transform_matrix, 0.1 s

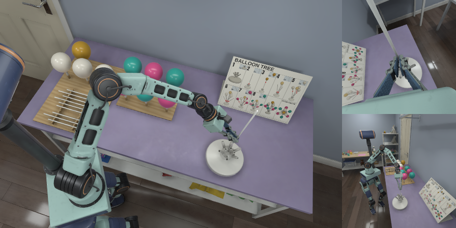R 692 12 250, 58 -45 -68, -61 -79 -1, 5. Base. Camera 244 -297 1225, 19 45 -87, 95 -31 5
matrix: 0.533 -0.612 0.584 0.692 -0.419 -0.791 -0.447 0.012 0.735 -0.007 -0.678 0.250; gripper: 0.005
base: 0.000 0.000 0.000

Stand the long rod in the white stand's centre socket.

matrix: 0.529 -0.607 0.593 0.695 -0.415 -0.795 -0.443 0.010 0.740 -0.012 -0.672 0.250; gripper: 0.000
